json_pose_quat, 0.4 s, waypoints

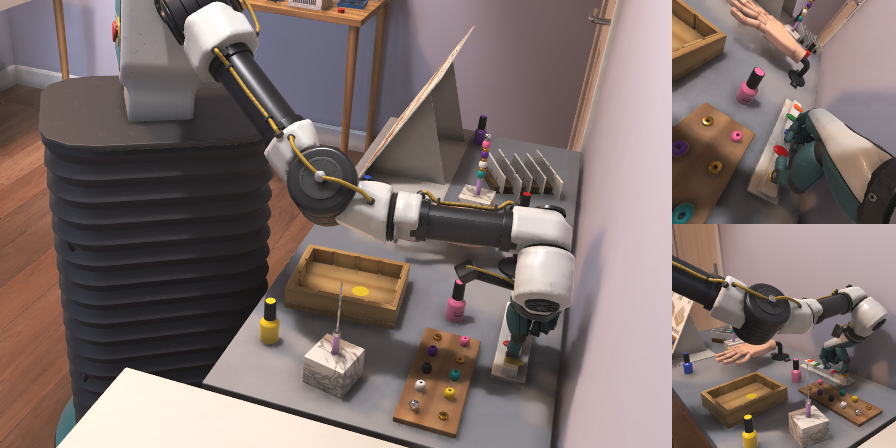R 450 -537 23, 1 3 -100, 57 82 3, 12, tips 18 28 107, 18 66 108, 6 43 75, -10 40 66, -21 39 59. Camera -132 -1349 761, 28 82 -50, 96 -28 7
{"arm": {"position": [0.450, -0.537, 0.023], "rotation": [0.002, 0.296, 0.955, 0.014], "gripper": 0.012, "thumb": [0.018, 0.028, 0.107], "index": [0.018, 0.066, 0.108], "middle": [0.006, 0.043, 0.075], "ring": [-0.010, 0.040, 0.066], "little": [-0.021, 0.039, 0.059]}}

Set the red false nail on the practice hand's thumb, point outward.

{"arm": {"position": [0.449, -0.538, 0.015], "rotation": [0.002, 0.296, 0.955, 0.012], "thumb": [0.018, 0.028, 0.106], "index": [0.017, 0.065, 0.108], "middle": [0.006, 0.044, 0.075], "ring": [-0.009, 0.040, 0.066], "little": [-0.021, 0.039, 0.060]}}
